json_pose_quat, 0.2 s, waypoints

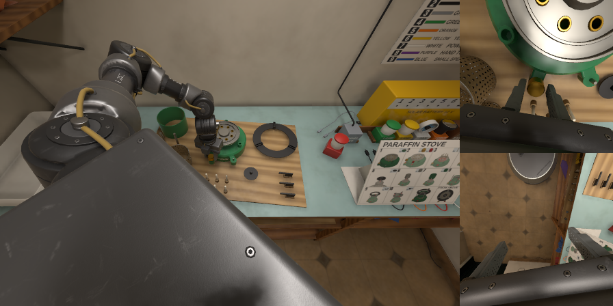R 375 -274 444, 0 0 -100, 48 88 0, 110. L 376 428 85, 0 0 -100, 40 -91 0, 37. Base. Head 43 56. Camera 102 49 781, 41 39 -83, 69 -73 0
{"right": {"position": [0.375, -0.274, 0.444], "rotation": [0.001, 0.248, 0.969, -0.002], "gripper": 0.110}, "left": {"position": [0.376, 0.428, 0.085], "rotation": [0.002, 0.978, 0.207, 0.001], "gripper": 0.037}, "base": [0.000, 0.000, 0.000], "head": [0.759, 0.970]}

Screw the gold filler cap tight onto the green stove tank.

{"right": {"position": [0.375, -0.275, 0.444]}, "left": {"position": [0.375, 0.428, 0.084], "rotation": [0.001, 0.895, 0.446, 0.001]}}
